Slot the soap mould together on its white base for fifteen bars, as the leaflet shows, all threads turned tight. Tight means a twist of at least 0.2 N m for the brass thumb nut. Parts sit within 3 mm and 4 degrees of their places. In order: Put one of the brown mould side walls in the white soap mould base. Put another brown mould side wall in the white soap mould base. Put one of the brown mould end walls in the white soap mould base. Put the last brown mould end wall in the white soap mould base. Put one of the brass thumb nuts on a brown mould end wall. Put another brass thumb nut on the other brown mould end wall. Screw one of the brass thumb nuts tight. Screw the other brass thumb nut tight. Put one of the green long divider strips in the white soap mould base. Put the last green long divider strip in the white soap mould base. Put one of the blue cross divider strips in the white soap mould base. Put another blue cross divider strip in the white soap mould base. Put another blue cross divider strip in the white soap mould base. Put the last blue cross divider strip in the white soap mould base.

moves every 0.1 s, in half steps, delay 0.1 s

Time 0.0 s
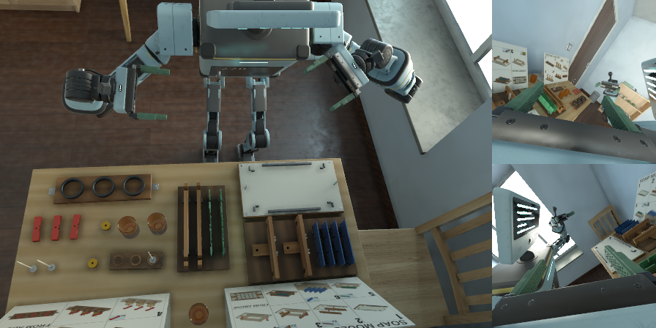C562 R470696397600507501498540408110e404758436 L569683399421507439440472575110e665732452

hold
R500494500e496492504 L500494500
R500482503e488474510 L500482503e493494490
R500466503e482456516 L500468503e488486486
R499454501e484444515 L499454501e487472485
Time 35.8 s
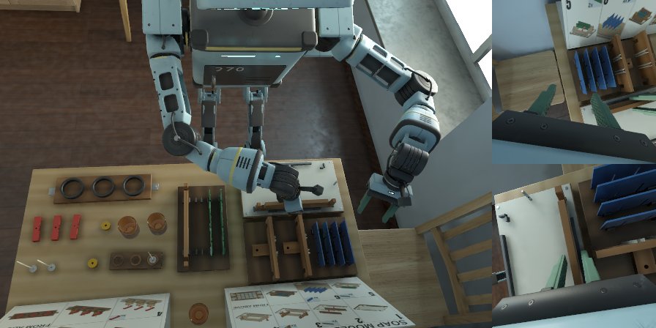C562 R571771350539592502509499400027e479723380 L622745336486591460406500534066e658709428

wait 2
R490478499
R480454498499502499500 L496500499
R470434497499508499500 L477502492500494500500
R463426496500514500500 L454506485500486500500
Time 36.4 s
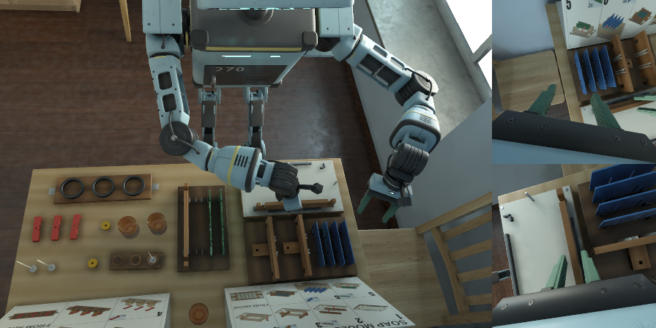C562 R569766350539592502508498400027e477722379 L621745336486590460406500534066e658709428

R452440493501524501500 L431508477500478500500
R442460489501534501500 L411510472500474500500
R433478487500538500500 L401512468500472503500
R429490489500536500500 L401512468500472503462
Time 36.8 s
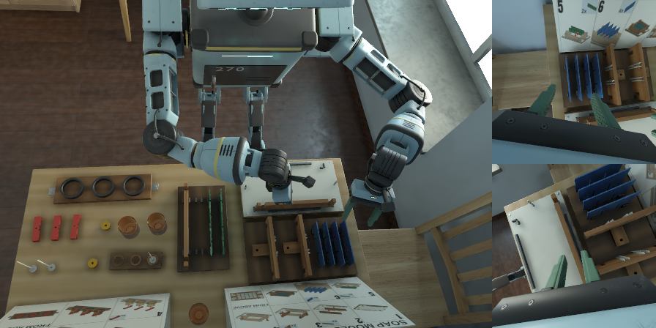C562 R559753349539592495490498400027e466717376 L607747331492590458402500519066e651712419

R429498489500536500500 L403512470500472500500
R427502487500538500500 L407510471500472500500
R426506489500538500500 L424508476500478500500
R426506489501536501500 L446506482499484501500
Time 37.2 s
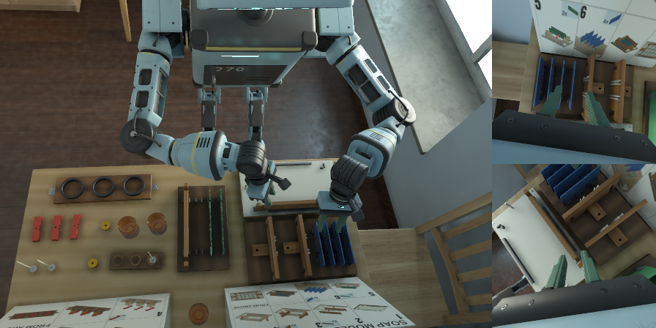C562 R543752347537592483463498407027e451718376 L586749324500591457400499498037e636715404

R426504489501536501500 L473502491
R427506490500538500500 L491500497
R427506490500538500500
R426504489500538500500
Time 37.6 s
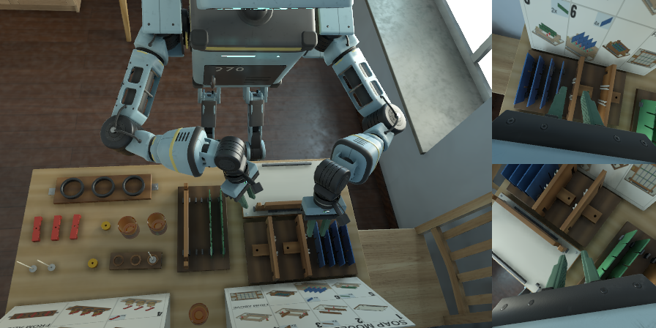C562 R527753345531592474438498421027e438720380 L579750322503590457400498491028e630716400

R425504487500536500500
R426506489500536500500
R426506489500538500500
R425506490500538500500
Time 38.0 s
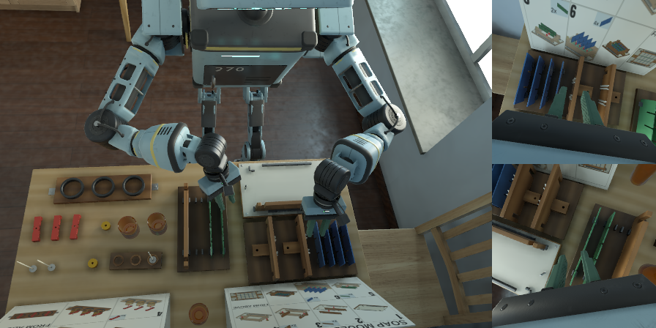C562 R511754342523591466419499442027e427721384 L579750322502590457400498491028e630716400

R425506490500536500500
R426510489500538500500
R429516486500538500500
R433522484500536503500
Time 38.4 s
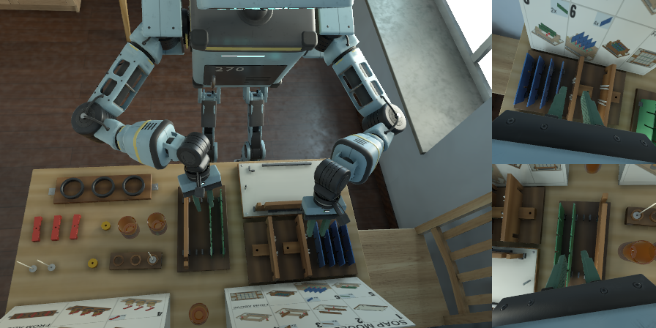C562 R494756340513591461405499467027e417722390 L579750322502590457400498491028e630716400

R448530482500532503500
R468534481500526500500
R484524488500514500500
hold
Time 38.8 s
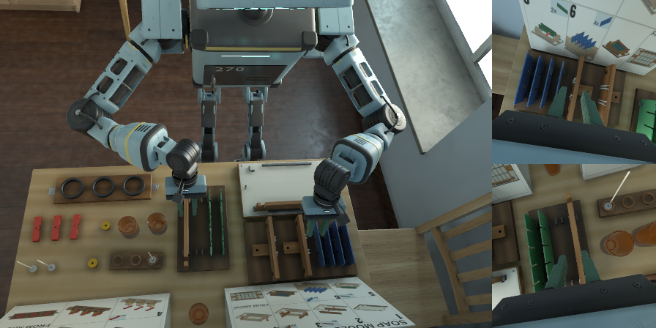C562 R483762337503591459400499491027e413724393 L579750322502590457400498491028e630716400

hold
hold
R501510496
R501522490
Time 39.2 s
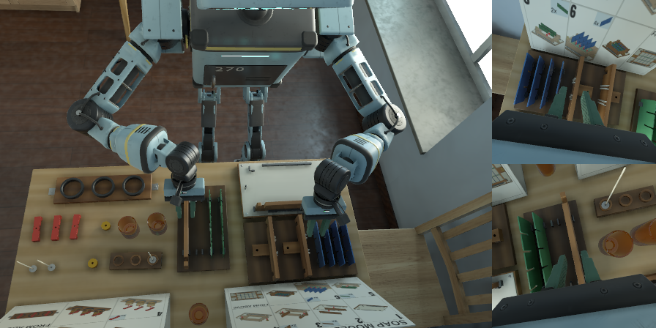C562 R482763336502591458400499493027e413724394 L579750322502590457400498491028e630716400

R499532486
R501534484
R502532486
R501526487
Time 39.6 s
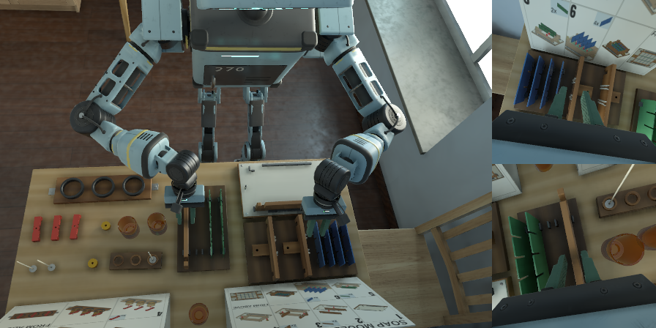C562 R482770333502591459400498492027e415726394 L579750322502590457400498491028e630716400

R500518492
R501512496
hold
hold
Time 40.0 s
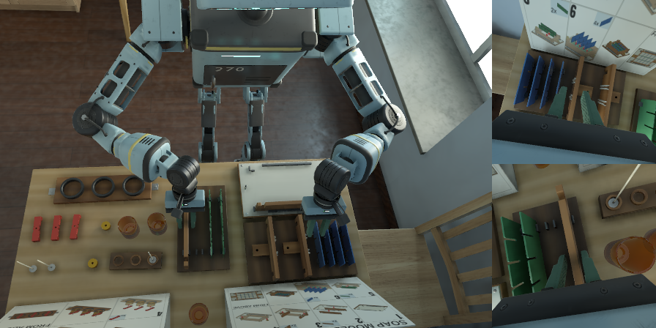C562 R482773331502591458400498492027e416728394 L579750322502590457400498491028e630716400

R500500500501500499472
hold
hold
hold
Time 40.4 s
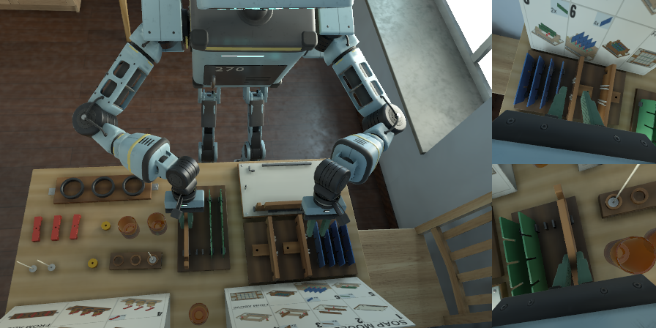C562 R482773331502591459400499492012e416728394 L579750322502590457400498491028e630716400

hold
hold
R500478500
R501454501
R506428503500496500500e497466486
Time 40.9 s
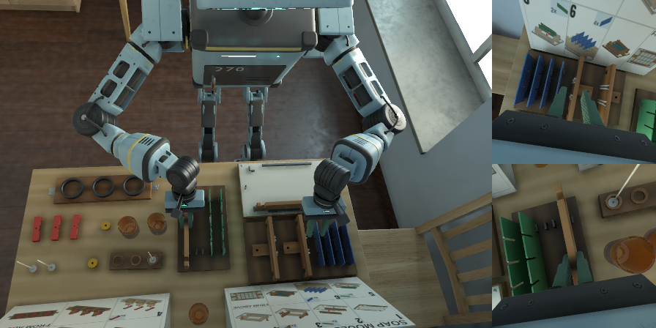C562 R482772331502591459400499492012e416728394 L579750322502590457400498491028e630716400

R513418509499488501500
R533430523499478501500
R555456538501468501500
R570474543501462501500
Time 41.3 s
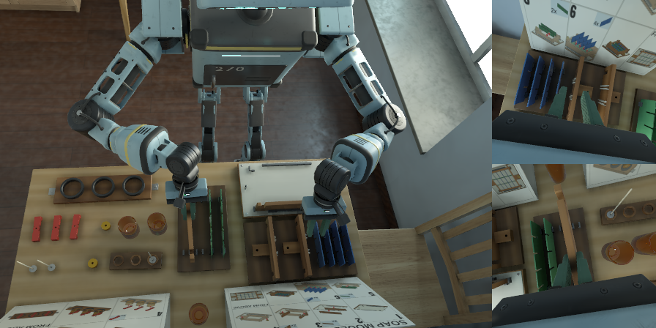C562 R486756334505591459401498484012e416721391 L579750322502590457400498491028e630716400

R574486544501462499500
R573496548501462499500
R574498550500462500500 L500500500
R573500548500462500500
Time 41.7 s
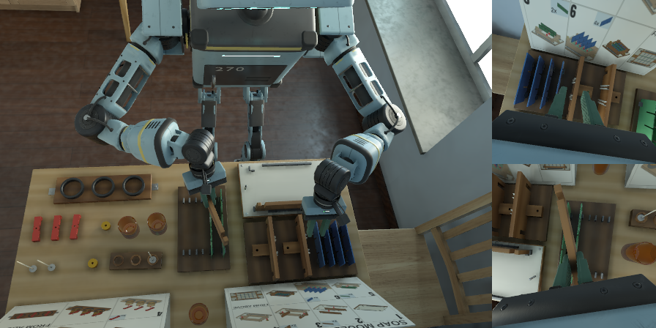C562 R502753343516591463410498456012e422721387 L579750322502590457400498491028e630716400

R573498548500462500500
R573498548500462500500
R573498548501462499500
R573500548501462499500
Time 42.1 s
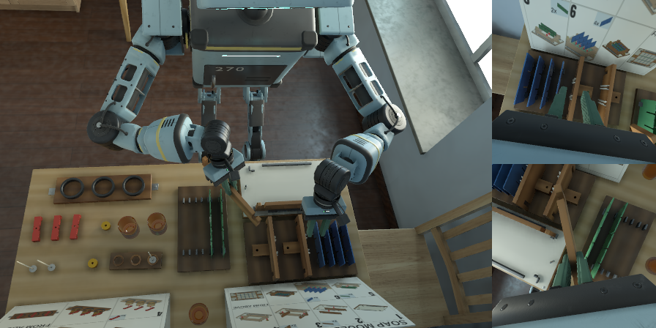C562 R518753354526592469426498432012e431722383 L579750322502590457400498491028e630716400

R571500550500462500500e549498483
R571498550500462500500e552496482
R571498550500462500500e555498485
R571498550500462500500
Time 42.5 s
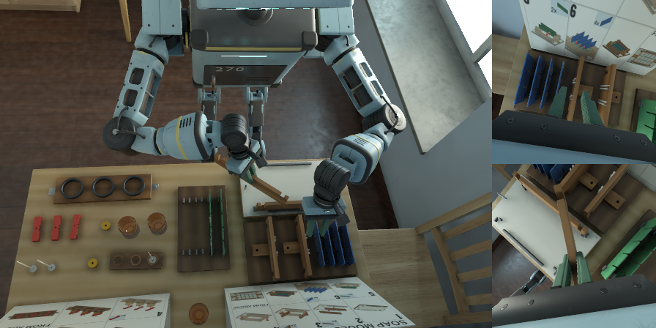C562 R534753365533592479449498414012e442722379 L579750322502590457400498491028e630716400

R571498550500462500500
R570500548501464499500
R570500548501462499500
R570506551500462500500
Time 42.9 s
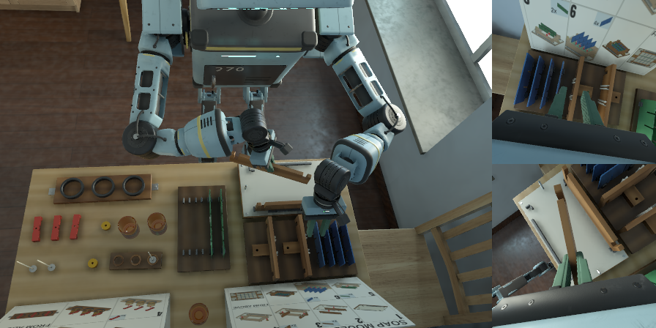C562 R550753375538592489476499403012e455722377 L579750322502590457400498491028e630716400

R568516550499464499500
R558534543499468499500
R545552534501474499500
R526558519501486499500
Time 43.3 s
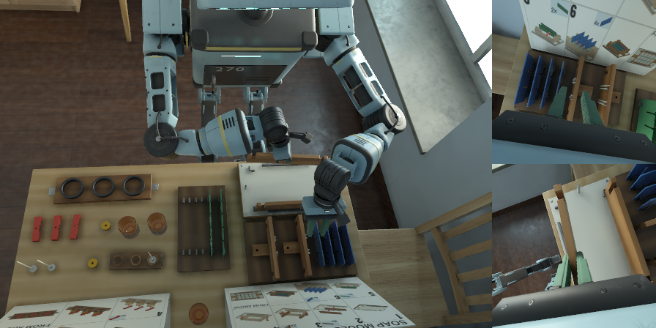C562 R564757385539592499503498400012e468724378 L579750322502590457400498491028e630716400

R509552505
R500530500
hold
hold
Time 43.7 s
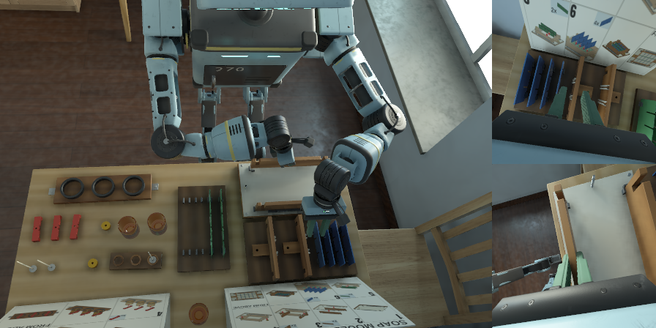C562 R567768388539592503509499400012e470729380 L579750322502590457400498491028e630716400

R500500500
R501504501500500503500
R503508503499500504500
R503510503
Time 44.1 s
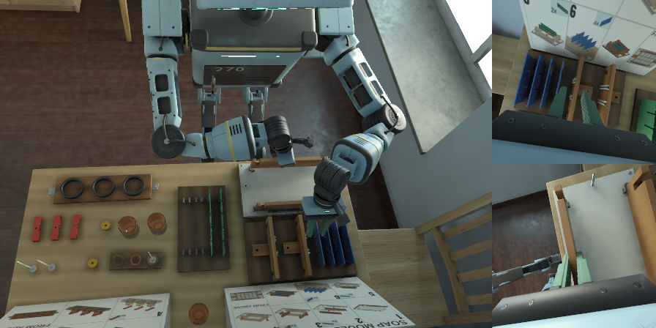C562 R568769388538592502509499400012e471729380 L579750322502590457400498491028e630716400

R500510500
R500508500
R503504500
R503502500
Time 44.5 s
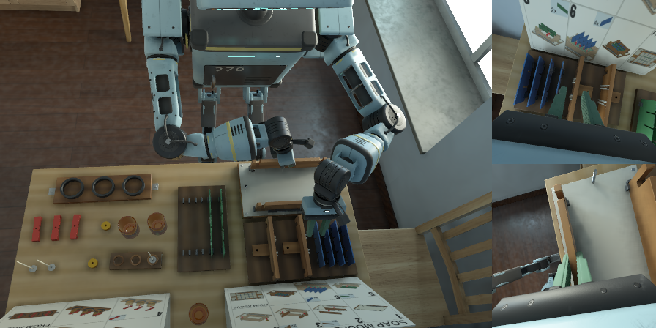C562 R568771388538593502509498400012e472729381 L579750322502590457400498491028e630716400

R500504500500500497500
R497506500
R497508500500500497500
R499508499
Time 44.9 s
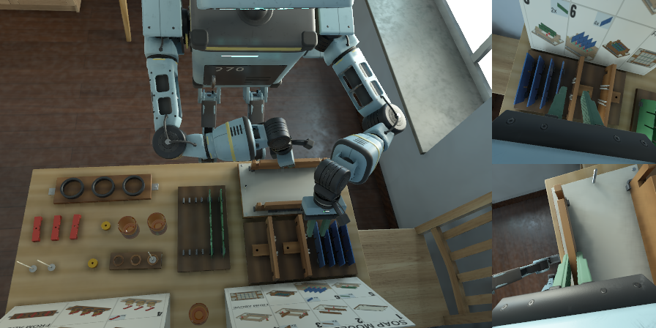C562 R568772388539592502509498400012e471730381 L579750322502590457400498491028e630716400

hold
hold
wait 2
R500502500500500500516
hold
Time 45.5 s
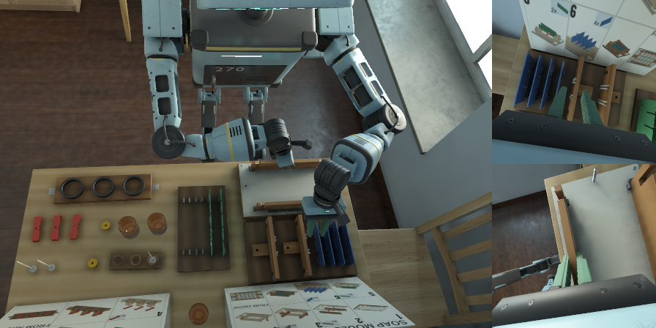C562 R568772388540592502509498400012e470731381 L579750322502590457400498491028e630716400

hold
hold
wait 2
R490478499
R480454498
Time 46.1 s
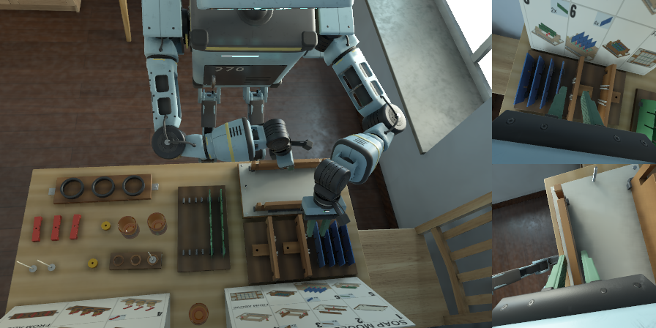C562 R568773388539592502509498400028e470731382 L579750322502590457400498491028e630716400

R467432497500498503500
R459420494500498506500
R445424477499496510500
R433444460499494513514
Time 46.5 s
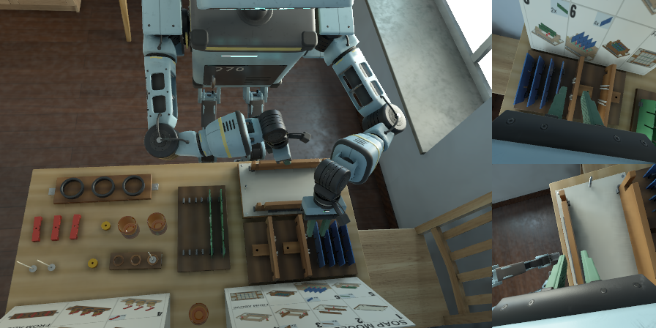C562 R562759387538592502510498400028e466724378 L579750322502590457400498491028e630716400

R426468442499494513500
R424488429499494513500
R424498424499494513500
R424500424499494513500
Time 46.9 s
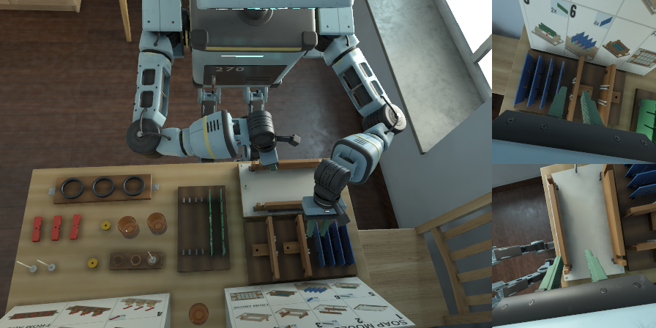C562 R546750376529596503514499401042e455716375 L579750322502590457400498491028e630716400

R425502425498494511500
R424502424496496513500
R423502421498496514500
R425502422498494514500 L497500500
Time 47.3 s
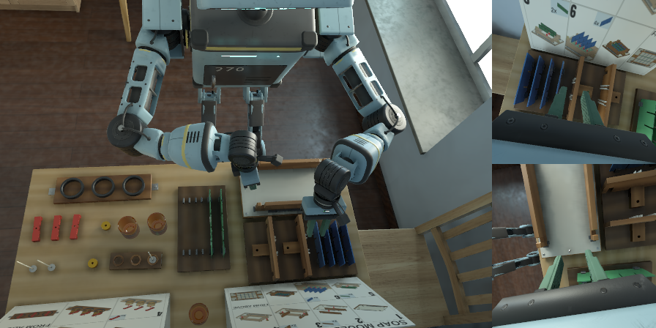C562 R529750359520598503518499402042e445712376 L579750322502590457400498491028e630716400

R426502424496494513500 L477502501
R425502425496494513500 L452504502
R422502422498496511500 L425508501501500499500
R422502422498496511500 L409512501
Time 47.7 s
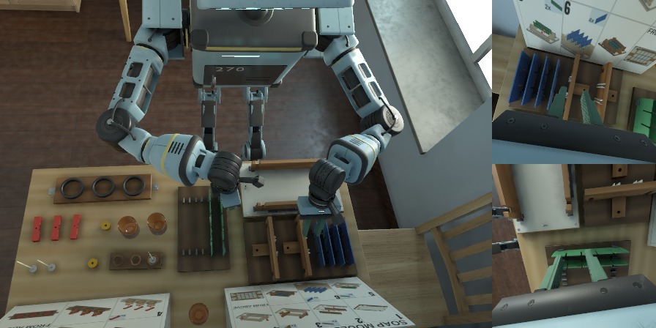C562 R512751342510599502522499403042e439708376 L574750322502590457400498491028e627716398

R426502426496494513500 L404520498
R432500429496494513500 L411528493
R447500443497496509500 L439534490
R462502459497498506500 L466534487
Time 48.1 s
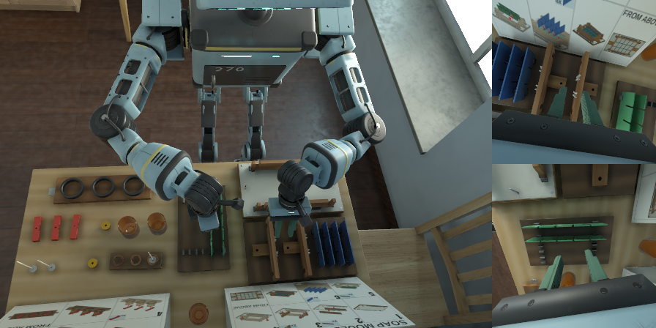C562 R495750326502600500526500404042e437704376 L554755322503591458400499491028e612718392

R479500478 L487522491
L497508497
hold
hold
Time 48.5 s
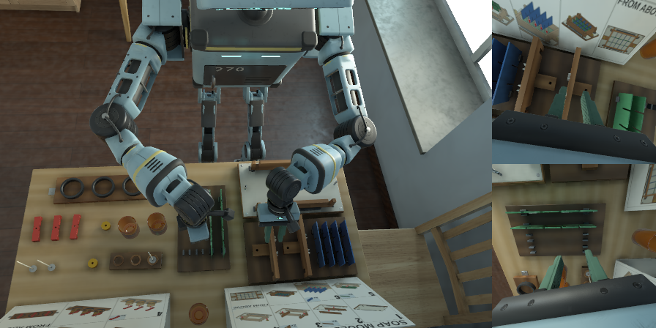C562 R490750321499600499527500404042e437703376 L549760320503590457400499491028e607720391

L506514500
L508528500501500499500
L508540494503498497500
L505542486
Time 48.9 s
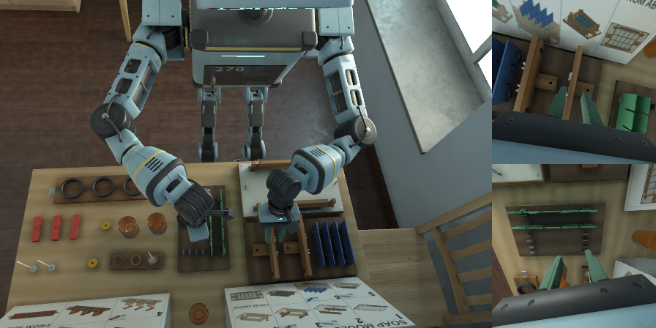C562 R490751321499600499527500404042e437703376 L550763320503591458400499491028e608721392

L504542484501500499500
L502536486
L502524489
L501512493
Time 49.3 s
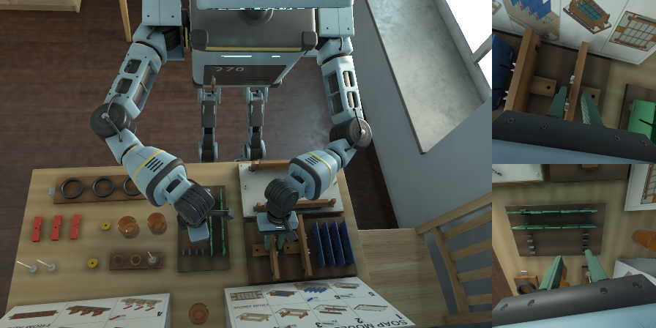C562 R490751321499600499527500404042e437703376 L551771317505591459400501490028e605724392

L500506497
L500502500
hold
L500500500500500500472
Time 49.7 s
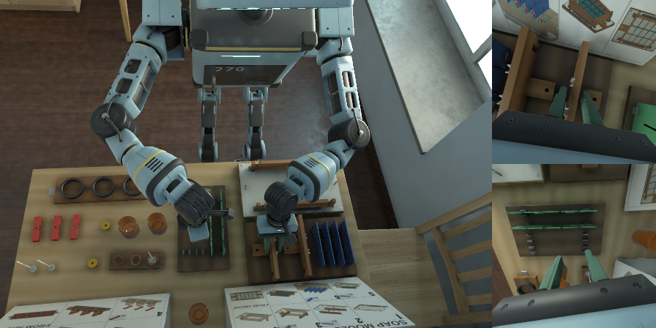C562 R490750321499600499527500404042e437703376 L551773316505591459400501490028e604725392

L500500500
hold
hold
hold
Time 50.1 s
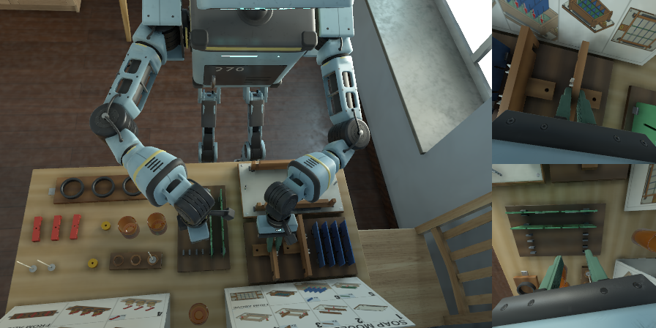C562 R490751321499600499527500404042e437703376 L551773316505591459400501490012e604725392

hold
L500478500
L500454500
L500424506
L496412519
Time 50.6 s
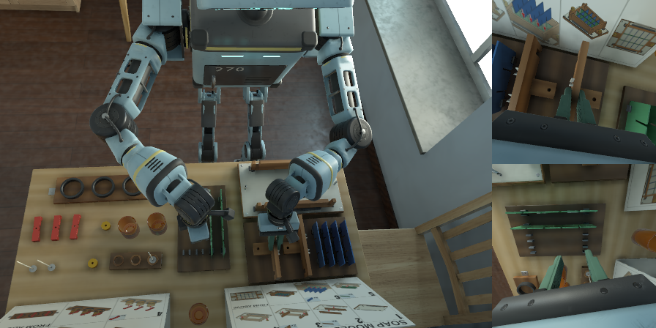C562 R490750321499600499527500404042e437703376 L551767316505591459400501490012e605722391

L491422551
L485450584e534488507
L483474601
L481490608
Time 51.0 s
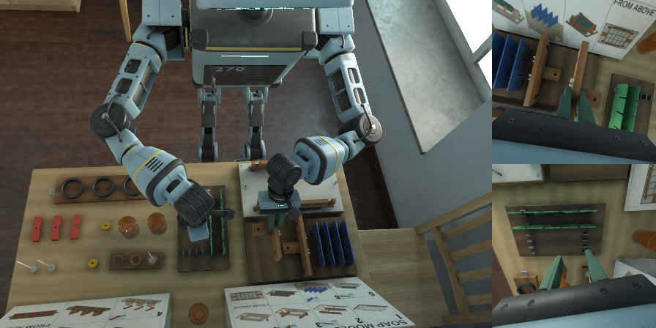C562 R490750321499600499527500404042e437703376 L549752329505591458400501490012e610717391

L480502613
L480502610e519494504
L480508607e520466496
L481514600e512460492
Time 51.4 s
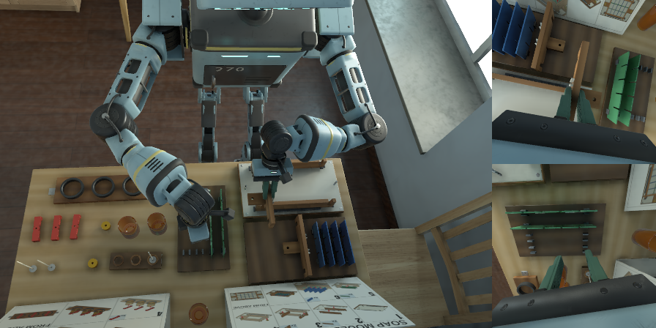C562 R490751321499600499527500404042e437703376 L545751353505591458400501490012e615719393

L486522577e504484496
L491528551e497508500
L495520526
hold
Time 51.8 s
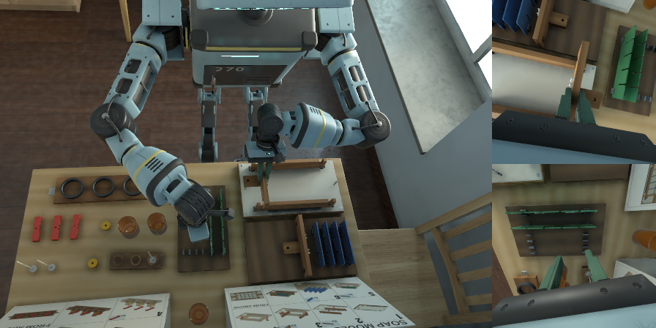C562 R490751321499600499527500404042e437703376 L542756368505591459400501490012e616715392

hold
hold
L499502499
L498506496
L498510496
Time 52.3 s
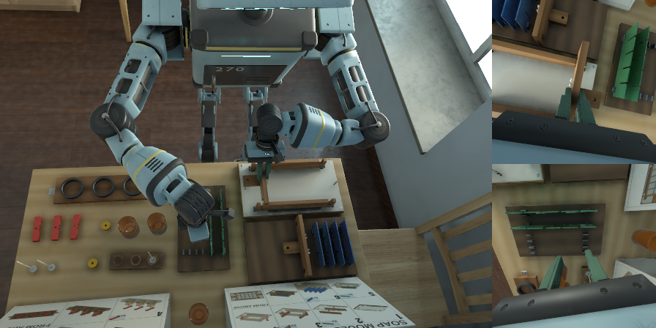C562 R490750321499600499527500404042e437703376 L542757368505591459400501490012e616716393

L499510499
L500510500
L500512500
L500512500
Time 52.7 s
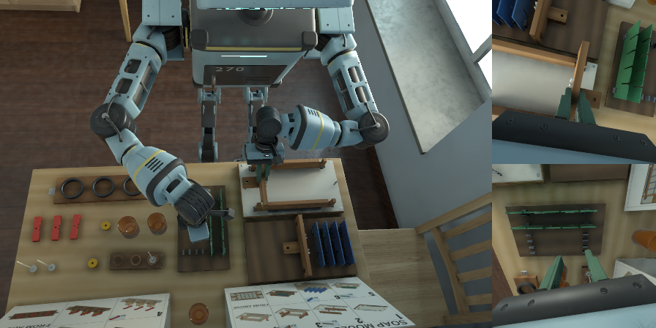C562 R490751321499600499527500404042e437703376 L542759367505591459400501490012e616717393

L500510500
L500510500
L500510500
L500510500
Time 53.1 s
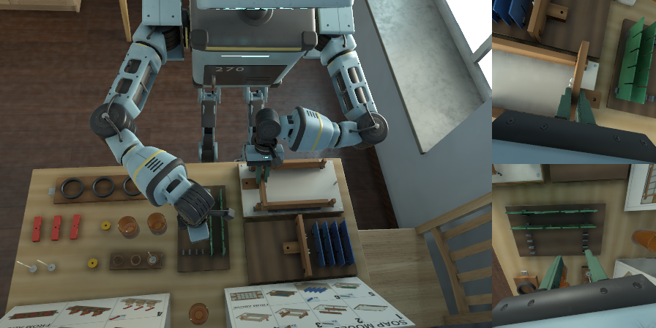C562 R490751321499600499527500404042e437703376 L542762367505591459400501490012e616718393

L500512500
L500512500
L500510500
L500510500
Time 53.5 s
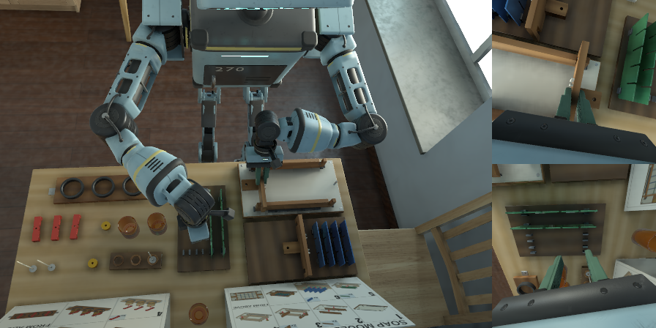C562 R490751321499600499527500404042e437703376 L542764367505591459400501490012e616719394

L501512501
L501512501
L500510500
L499510499
